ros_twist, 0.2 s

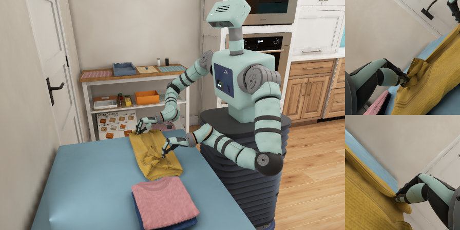R 517 -121 31, 61 1 -79, 79 1 62, 0, tips 12 33 106, 17 42 105, 3 40 106. L 443 144 42, 61 -3 -79, -79 4 -61, 0, tips 13 -45 103, 19 -42 105, 2 -39 106. Base. Camera 633 992 588, -24 -89 -39, -96 27 -2

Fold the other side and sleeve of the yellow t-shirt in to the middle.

right_twist: {linear: {x: 0.000, y: 0.000, z: 0.000}, angular: {x: 0.00, y: 0.00, z: 0.00}}
right_gripper: {position: 0.000}
right_thumb: {thumb_x: 0.000, thumb_y: 0.000, thumb_z: 0.000}
right_index: {index_x: 0.000, index_y: 0.000, index_z: 0.000}
right_middle: {middle_x: 0.000, middle_y: 0.000, middle_z: 0.000}
left_twist: {linear: {x: -0.037, y: -0.011, z: 0.001}, angular: {x: 0.00, y: 0.00, z: 0.00}}
left_gripper: {position: 0.000}
left_thumb: {thumb_x: 0.000, thumb_y: 0.000, thumb_z: 0.000}
left_index: {index_x: 0.000, index_y: 0.000, index_z: 0.000}
left_middle: {middle_x: 0.000, middle_y: 0.000, middle_z: 0.000}
cmd_vel: {linear: {x: 0.000, y: 0.000}, angular: {z: 0.00}}
